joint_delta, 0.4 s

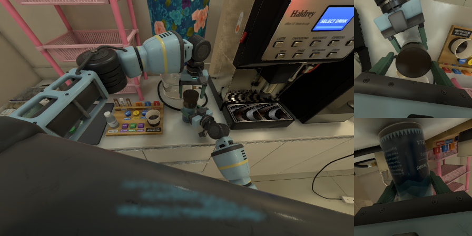R joints 28 -1 -29 88 45 -30 146, 547 73 94, 66 74 -14, -74 67 1, 74. L joints 100 12 -91 64 92 -92 -114, 545 69 181, 0 2 -100, -23 97 2, 90. Torso joints 520. Base. Head 15 49. Camera 82 20 541, 64 17 -75, 25 -97 0

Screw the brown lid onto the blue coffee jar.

R501501501503500500500490 L510499488499512505997500 T499 B500500500 E501500
